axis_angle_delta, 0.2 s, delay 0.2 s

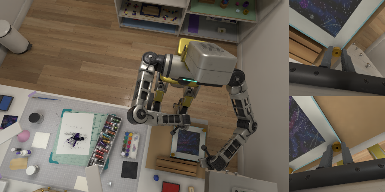R 302 24 51, 0 0 -100, -30 -95 0, 23. L 493 218 52, 0 0 -100, -39 92 0, 23. Base. Camera 485 -182 1145, -30 -4 -95, -19 98 1

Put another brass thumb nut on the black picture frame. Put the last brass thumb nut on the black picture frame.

right position: 0.0 0.0 -0.7; gripper: 0.0
left position: 0.0 0.0 -0.9; gripper: 0.0
